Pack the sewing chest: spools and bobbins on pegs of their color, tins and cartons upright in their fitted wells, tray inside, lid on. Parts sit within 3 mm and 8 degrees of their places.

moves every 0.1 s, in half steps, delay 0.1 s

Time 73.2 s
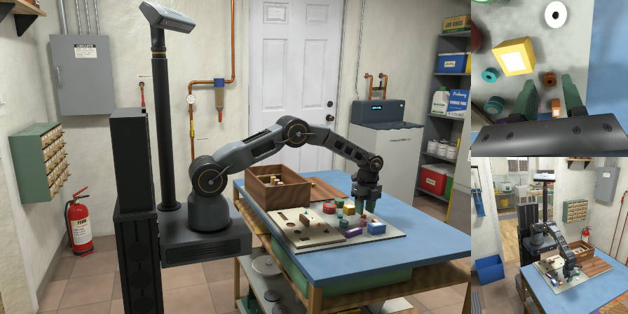C515 R620635534499600500596501528037e545551513

hold
hold
hold
R500506500
R500512502502500499500
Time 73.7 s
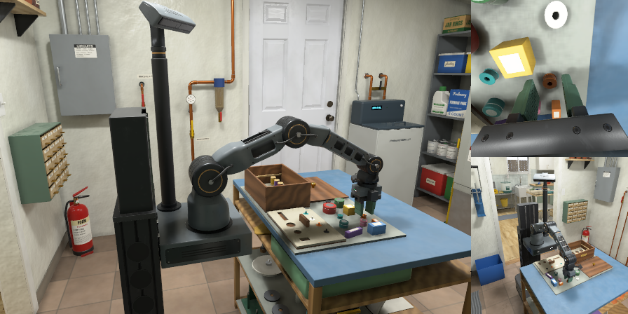C515 R620636534500600500596500528037e545551513

R500516502
R500514500
R500510498
R500506500
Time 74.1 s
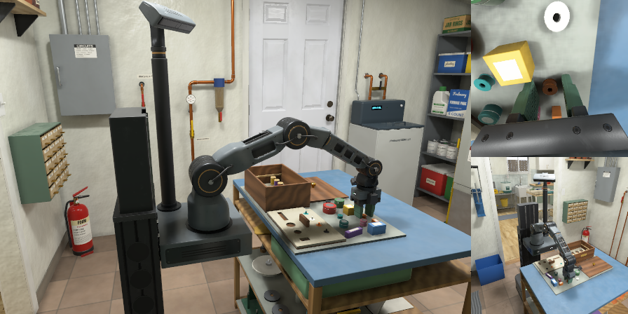C515 R620639534500600501596500528037e546552513

R500504500
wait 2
R500498500500500500463
hold
R500500500
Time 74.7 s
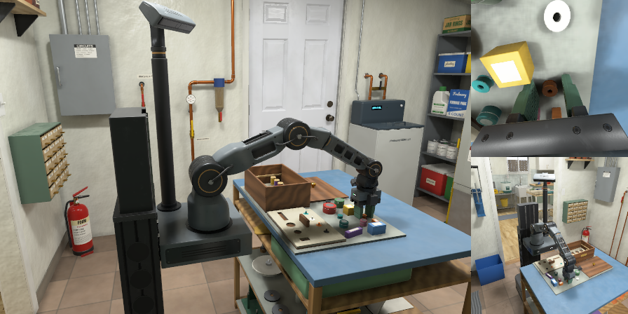C515 R620639534500600501596500528037e546553513

hold
hold
hold
hold
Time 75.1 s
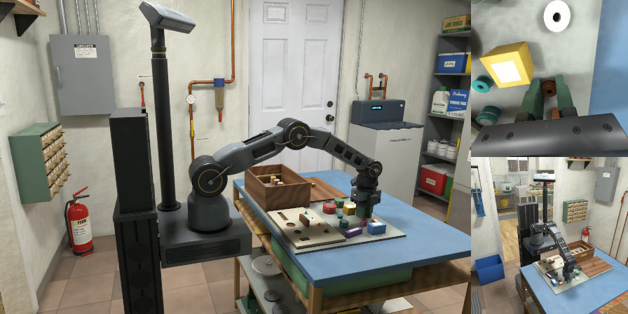C515 R620639534500600501596500528021e546553513

hold
R496492499
R491480496
R468472486
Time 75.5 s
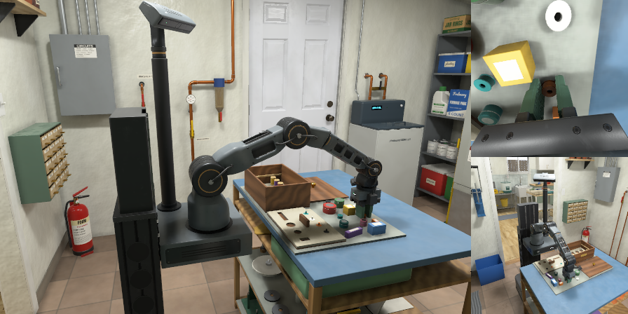C515 R619637533500600501596500528020e545551513

R437474471
R415476461
R405478459
R401482458
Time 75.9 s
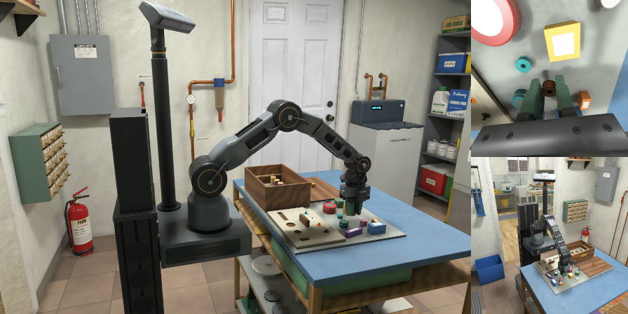C515 R602632526501600501596499528020e534533509

R400482456
R403482457
R407484459
R422494465
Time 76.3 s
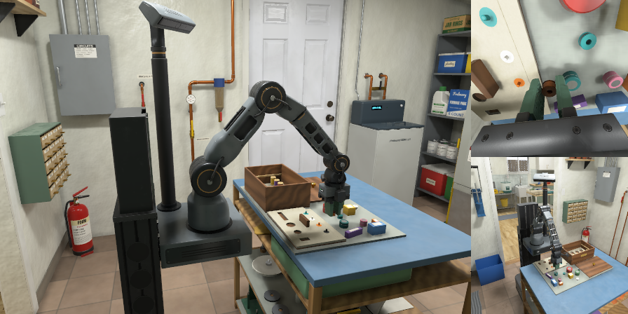C515 R581628517501600501596499528020e520519504

R444506474
R470514487
R489518495
R498518500
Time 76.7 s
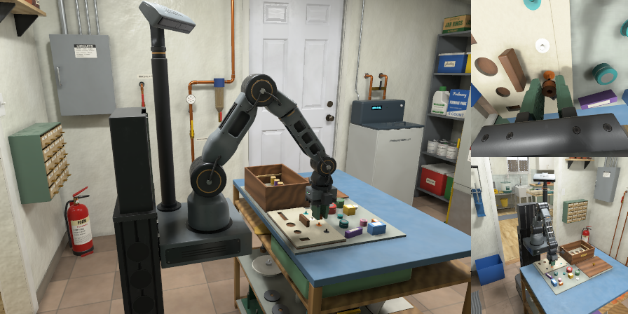C515 R573631513500600501596499528020e517517502

hold
R502504500
hold
R500500500
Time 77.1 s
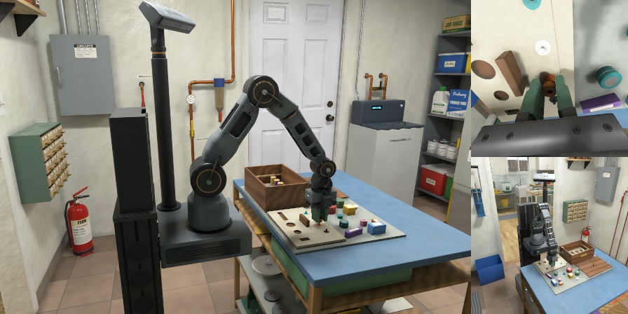C515 R573632513500600501596500528020e518518502

hold
hold
R500504500
R500508500498500501500
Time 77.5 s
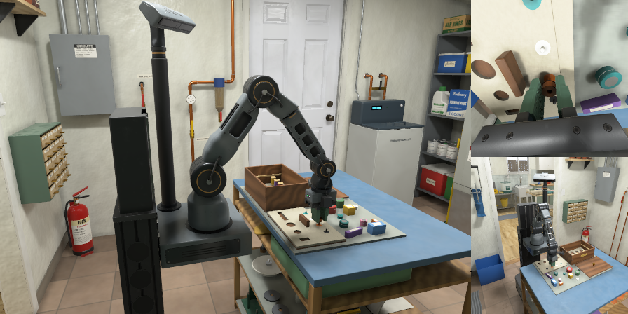C515 R573632513500600501596500528020e518518502

R500510498
R500512500
R500514500
R500516500
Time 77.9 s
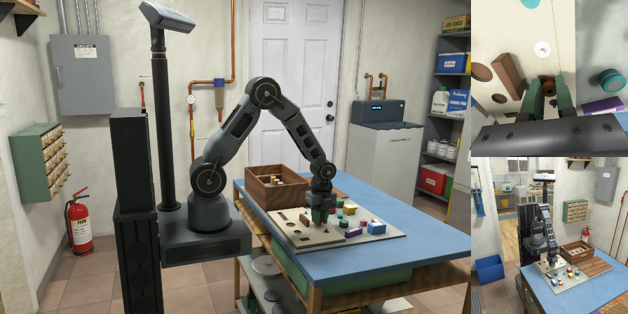C515 R573635513500600500596500528020e520519503

hold
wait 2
R500500500500500500512
hold
hold
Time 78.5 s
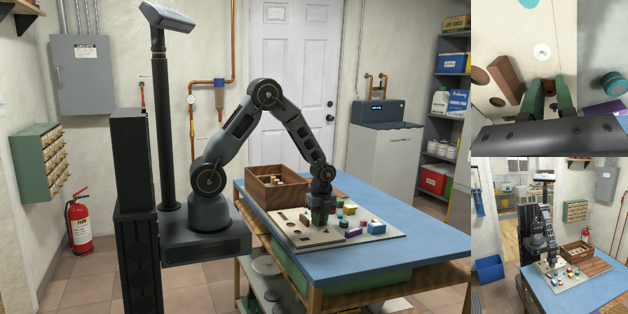C515 R573636513500600500596500528020e521520503

hold
hold
hold
R500490500
R502472500
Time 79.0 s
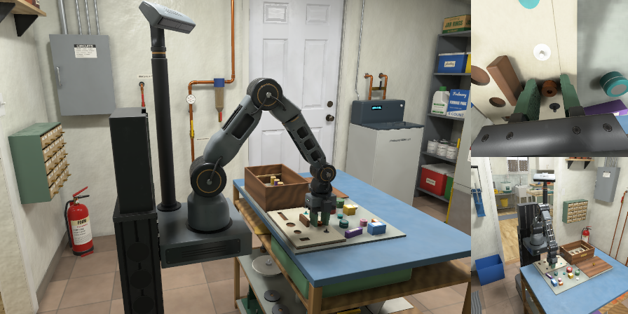C515 R573636513500600500596500528032e521520503

R514464511500504500504
R532468530500508500500
R552478547500512500500
R566488559500514500500
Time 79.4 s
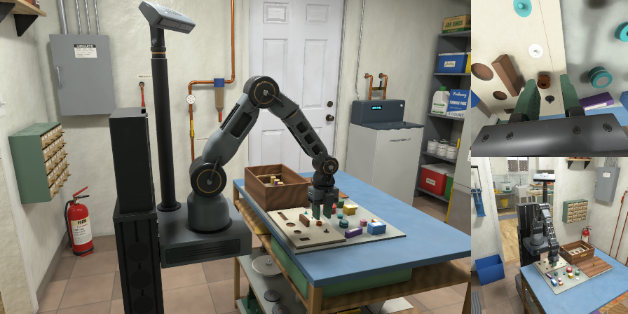C515 R577630516500600500597500525032e519518504

R575494565500516500500
R577494567500516500500
R575494567502516499500
R574496569502516499500
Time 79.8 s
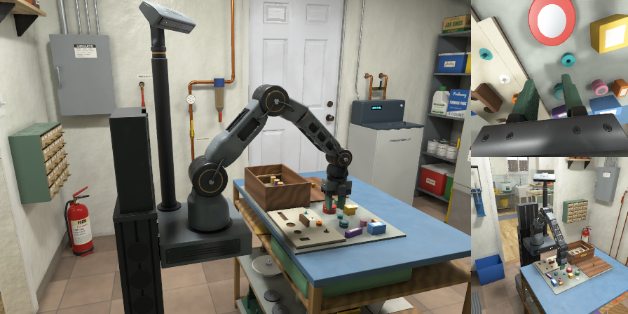C515 R592628530499600500599501514036e528526510

R576496569500516498500
R577496567500516498500
R571500564500514500500
R565508556500514500500
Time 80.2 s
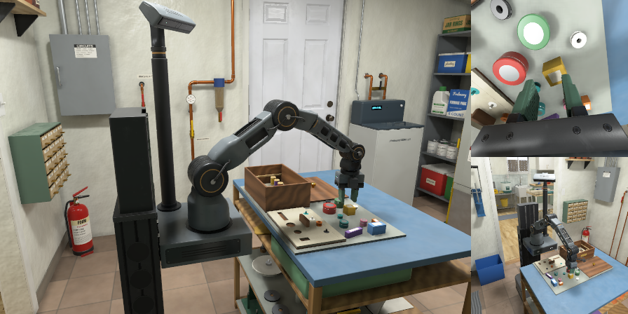C515 R611626547500600500600500500036e540545519

R548522542500510498500
R526534521
R509534506502502499500
R502526500
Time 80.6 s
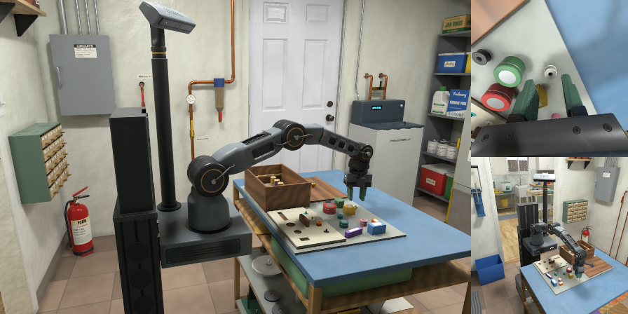C515 R620632555500600500600500494036e545558523

R502518499
R502510500
R500504500
hold
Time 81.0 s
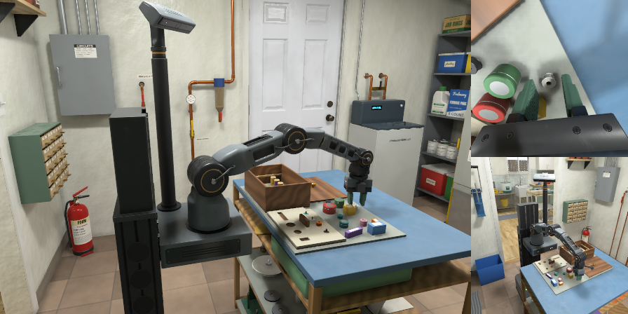C515 R620635555500600501600500493036e545559523

hold
hold
R498506500
R498514500498500501500
R500518500
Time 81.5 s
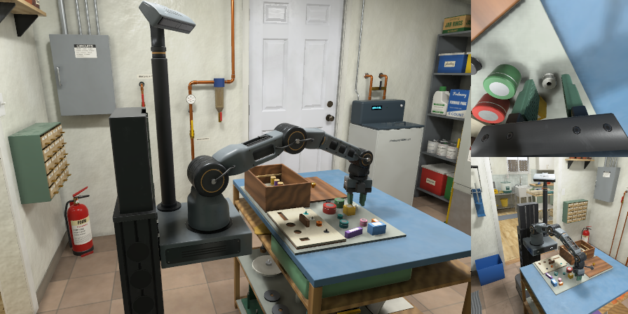C515 R620636554500600501600500494036e545559523

R500516500
R500510500
R500508500
hold
